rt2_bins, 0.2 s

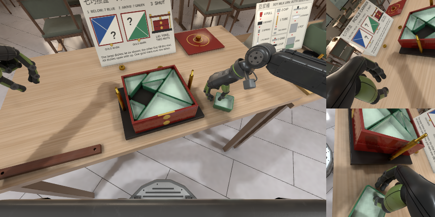R 478 -222 28, -6 -17 -98, 35 92 -18, 18, tips 14 30 124, 24 63 125, 7 63 125, -10 40 66, -21 39 59. L 370 368 224, 0 0 -100, -93 37 0, 19, tips 15 -30 124, 24 -64 125, 7 -64 126, -10 -40 66, -22 -39 60. Base. Head 0 55. Camera 93 1 499, 57 0 -82, 0 -100 0

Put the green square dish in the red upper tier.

0 128 128 128 128 128 128 212 128 130 128 128 126 128 128 126 128 128 128 128 128 128 128 128 128 128 128 128 128 206 128 128 128 128 128 128 128 128 128 128 128 128 128 128 128 128 128 128 128 128
